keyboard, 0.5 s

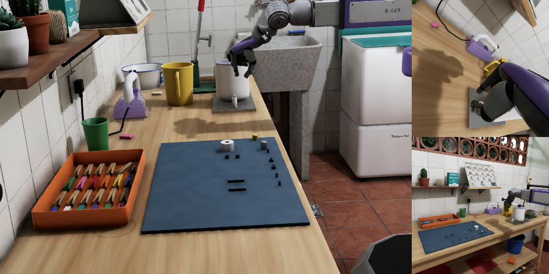R 97 352 1683, -3 98 17, -90 -10 43, 4, tips 15 30 121, 16 63 122, 6 36 86, -9 31 77, -18 32 69. Base. Camera 513, -2 32 95, 100 6 0

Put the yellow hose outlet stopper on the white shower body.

> d7 f26 s65 i3 q20 l1 z8
